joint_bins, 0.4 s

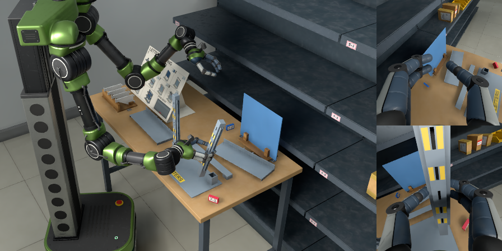R joints 37 9 96 87 -95 33, 620 -350 255, 92 30 -26, 26 -95 -19, 34, tips 0 -26 145, 12 25 146, -12 25 146. L joints -3 29 110 56 -101 65, 685 49 406, 76 -38 -52, -53 -83 -17, 26, tips 0 22 146, 12 -21 146, -12 -21 147. Torso joints 617. Base. Camera 442 -1855 1421, 5 82 -57, 100 -6 0

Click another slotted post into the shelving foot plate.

112 132 112 127 120 80 39 128 128 128 128 128 128 128 128 128 128 128 128 128 128 128 53 128 128 128 128 128 128 128 128 128 128 128 128 128
